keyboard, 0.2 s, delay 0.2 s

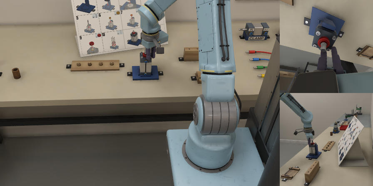R 45 792 1138, 0 100 0, 82 0 58, 12. Camera 901, 1 66 75, 100 -1 0

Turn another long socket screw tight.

> d1 q8
